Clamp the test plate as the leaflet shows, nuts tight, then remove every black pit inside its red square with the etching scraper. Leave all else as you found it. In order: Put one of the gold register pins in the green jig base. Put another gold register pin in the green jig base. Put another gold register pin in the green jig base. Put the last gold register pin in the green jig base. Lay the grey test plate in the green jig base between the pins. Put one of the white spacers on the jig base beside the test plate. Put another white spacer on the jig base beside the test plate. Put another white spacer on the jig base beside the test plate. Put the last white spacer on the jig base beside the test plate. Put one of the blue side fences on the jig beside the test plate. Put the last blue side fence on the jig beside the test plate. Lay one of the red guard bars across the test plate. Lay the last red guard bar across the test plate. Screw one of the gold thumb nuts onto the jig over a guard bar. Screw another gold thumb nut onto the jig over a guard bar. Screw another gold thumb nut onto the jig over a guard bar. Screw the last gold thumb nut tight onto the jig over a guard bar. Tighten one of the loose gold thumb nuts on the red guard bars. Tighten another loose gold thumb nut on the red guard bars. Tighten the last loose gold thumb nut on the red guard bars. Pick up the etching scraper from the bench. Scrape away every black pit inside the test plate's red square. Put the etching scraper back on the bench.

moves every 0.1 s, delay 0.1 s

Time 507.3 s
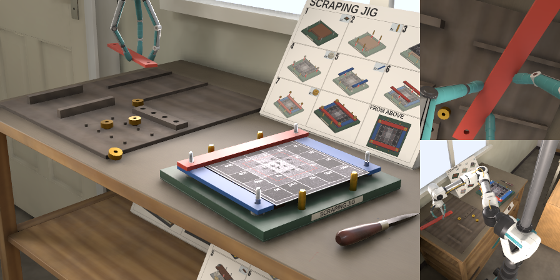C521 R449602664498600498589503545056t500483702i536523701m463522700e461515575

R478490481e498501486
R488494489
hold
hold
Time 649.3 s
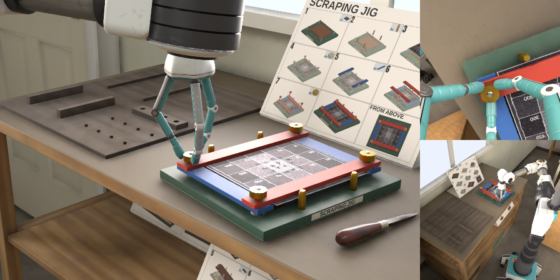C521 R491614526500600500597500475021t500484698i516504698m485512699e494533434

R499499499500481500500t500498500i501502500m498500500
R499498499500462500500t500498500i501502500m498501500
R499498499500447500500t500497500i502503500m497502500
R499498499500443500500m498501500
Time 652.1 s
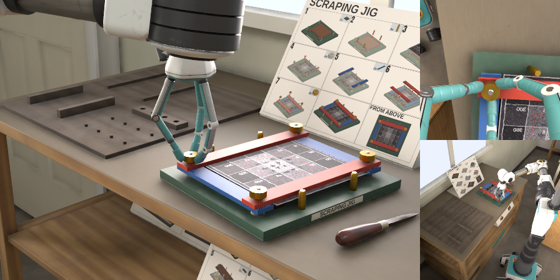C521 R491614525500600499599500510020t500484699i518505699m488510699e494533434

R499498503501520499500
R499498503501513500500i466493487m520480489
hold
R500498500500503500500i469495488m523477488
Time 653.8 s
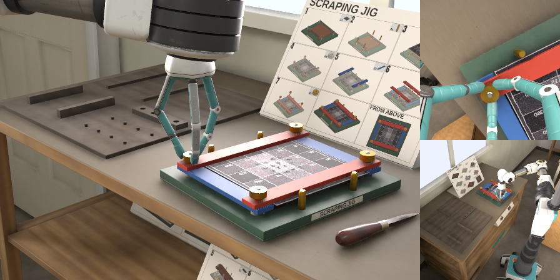C521 R491614526500600500593500463019t500484698i514503698m486512699e494533435

Rt501520493i468504489m519468486
hold
R499499498500504500500
R499499498500509500500
R499498498500514500500
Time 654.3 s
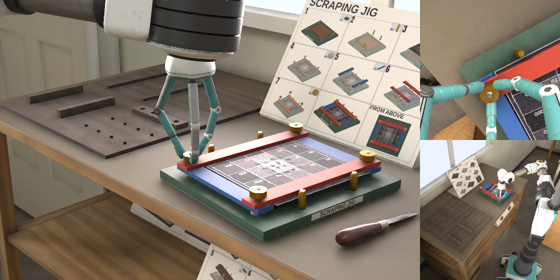C521 R491614526500600500592500460019t500484698i514503698m485511699e494533434

R499498498500517500500
R499499499500519500500
R498499499500519500500
R498499499500516500500
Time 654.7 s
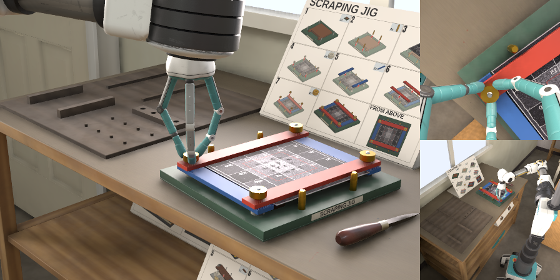C521 R491614526500600500583500444019t500485698i514503698m485511699e494533434

hold
hold
R498498498500503499500
hold
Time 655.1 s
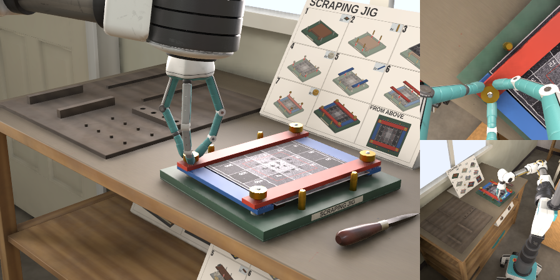C521 R491614526500600500579500438020t500485698i514502698m485512699e494533434

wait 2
Rt500515495i477498492m520481490
Rt500505499i492501498m505491498
R499499499t500499500i500501500m499500500
Rt500499500i500502500m498500500
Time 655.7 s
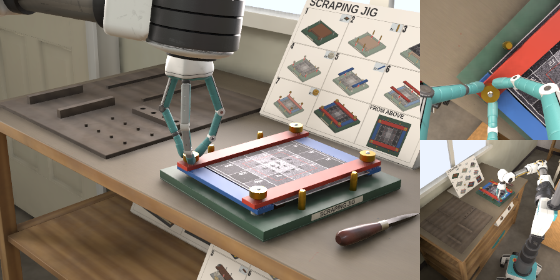C521 R491614525500600500578500437022t500483699i517501698m486513699e494533434

Rt500498500i500503500m497500500
Rt500498500i501503500m497500500
Rt500495500i505506500m494502500
R498497500500499500500t500492500i507510500m494501500
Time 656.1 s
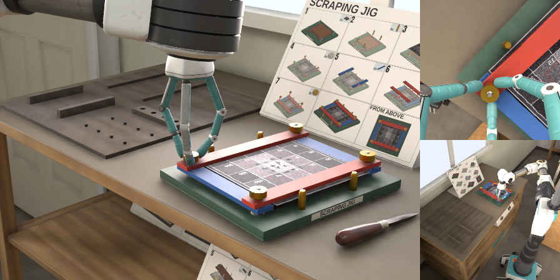C521 R491614525500600500578500437029t500480699i519505699m482514699e494533434

R498487499500495500500i505508500
R499477499500488500500t500497501i502505501
R503475495500473500500m499499500
R506480490500458500500
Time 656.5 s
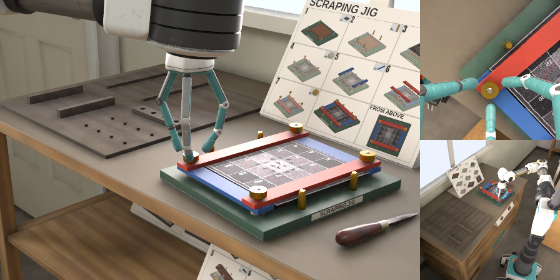C521 R491609525500600500584500446041t500473700i524513699m477514699e494531433

R508488486500447500500i499500500
R510493484500443500500
R510496483499442500500
R511498483499441500500
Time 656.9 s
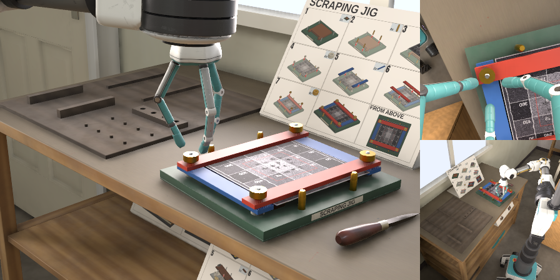C521 R494606520500600500600500503041t500473700i523513699m477513699e492527429

R511499483500441500500
R511499483500441500500
R511499483500441500500e491486484
R511498483500441500500e491489486
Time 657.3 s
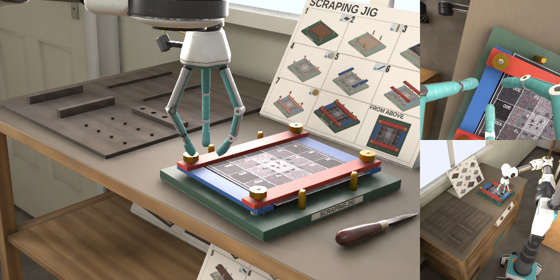C521 R498606515500600500577500564040t500473700i523513699m477513699e489522424

R511498483500441500500
R511498483500441500500
R511499483500441500500
R511499483499441500500
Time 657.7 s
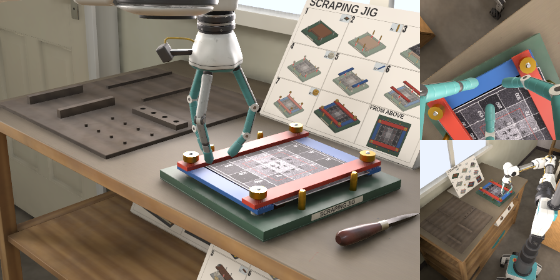C521 R502606509500600500522500597040t500473700i523513699m477513699e486518420

R511499483499441500500
R511499483500441499500
R511498483500441500500
R511498483500441500500
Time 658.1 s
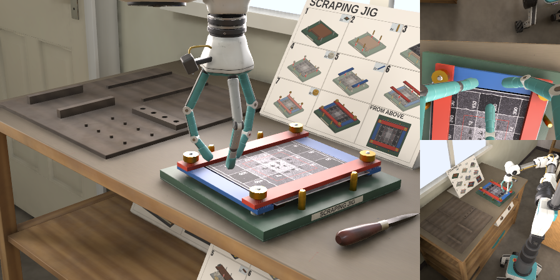C521 R506606504500600500458500591040t500473700i523513699m477513699e484515417

R511498483500440500500e492492491
R511499483500441500500e492493491
R511499483500441499500e491494489
R511499482500441499500
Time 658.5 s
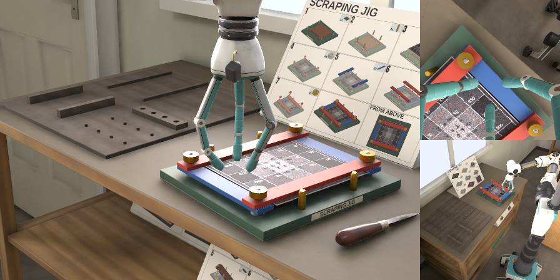C521 R510606499500600500411500546040t500473700i523513699m477513699e481512414

R511498483500441499500
R511499483500441500500
R511500483500441500500
R511501483500440500500
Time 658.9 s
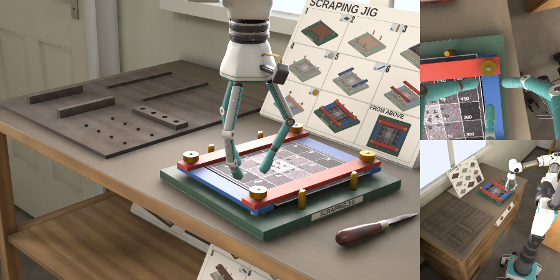C521 R515606493500600500402500483040t500473700i523513699m477513699e479509411

R510504485500440500500
R508509487500444499500
R504516492500459500500
R501521495500476499500
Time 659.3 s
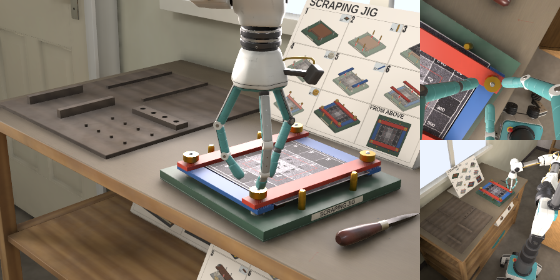C521 R518609489500600500430500429040t500473700i523513699m477513699e477508410

R499516498
R499509500
R498502500500499500500
hold
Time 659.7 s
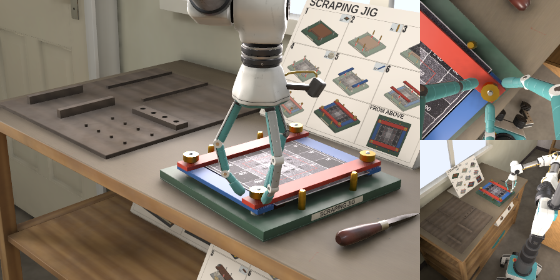C521 R518613488500600500436500423040t500473700i523513699m477513699e478508411

hold
hold
Re500507498
Re499511496
Re499517495
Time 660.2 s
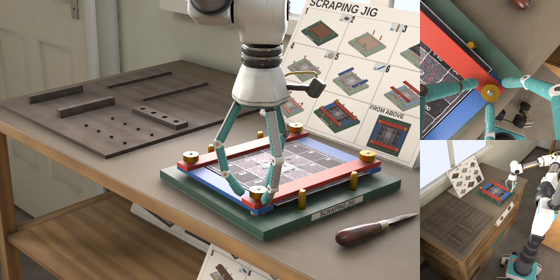C521 R518613488500600500437500423040t500473700i523513699m477513699e478510411

Re499518495
Re499518495
Re499517496
Re499517496
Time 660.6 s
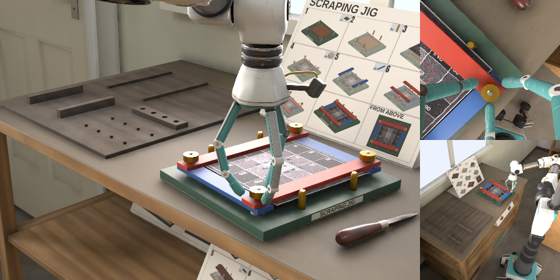C521 R518613488500600500437500423040t500473700i523513699m477513699e478515409

R499499500e498517495
Re499517497
Re499517497
hold
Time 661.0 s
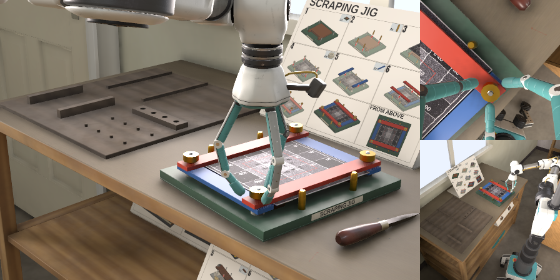C521 R518613488500600500437500423040t500473700i523513699m477513699e477521408

hold
hold
hold
hold
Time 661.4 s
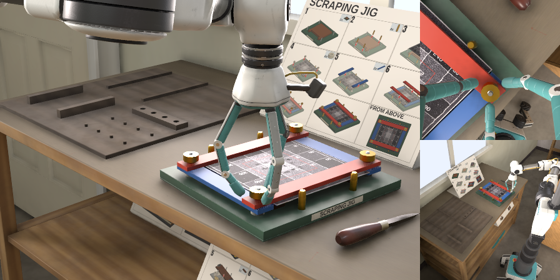C521 R518614488500600500437500423040t500473700i523513699m477513699e477522408

Rt500505500i497498500m503498500
Rt500506500i492495500m508495500
Rt500506500i491495500m509495500
Rt500506500i496498500m504498500
Rt500502499i498499499
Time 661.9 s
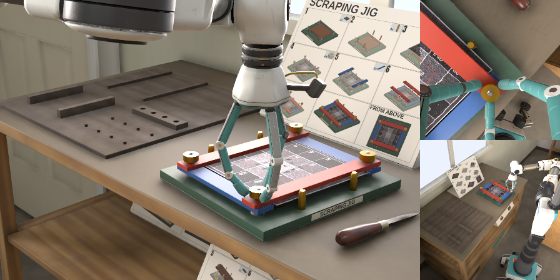C521 R518613488500600500437500423025t500480700i517509700m484509699e477522408

R499499500500503500500t500507498i491495497m508495497
R498499500500516500500t500513495i482490493m517490493
R498498500500530500500t500517494i478488491m522488491e500503500
R498498500500542500500m521488491
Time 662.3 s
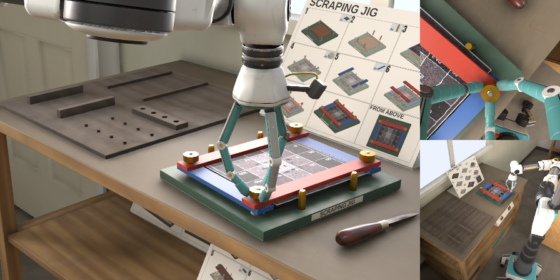C521 R518614488500600500427500432021t500483699i516507699m486509699e477522408

R498498500500547500500t500515495i477490491
R498498500500548500500i477491491m519486492
R498498500500549499500i476492491
R498498500500549499500e500503500
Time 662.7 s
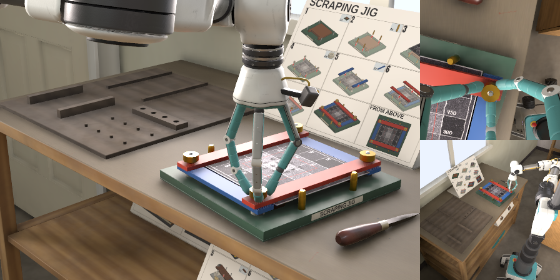C521 R518614488500600500403500478021t500483698i516507699m486509699e477522408

R498498500500549500500
R498498500500549500500
R498498500500549500500
R498498501500549500500
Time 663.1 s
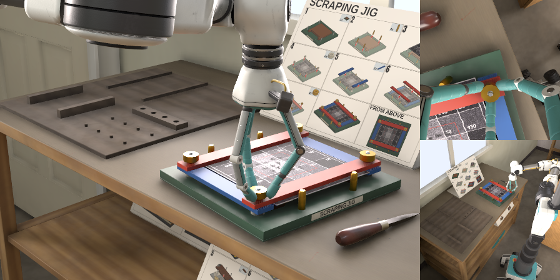C521 R518614488500600500405500532021t500483698i515507699m486509699e477523407

R498497501500549500500i476493491m519486491
R498497501500549500500e499502498
R498498501500549500500
R498498501500550499500
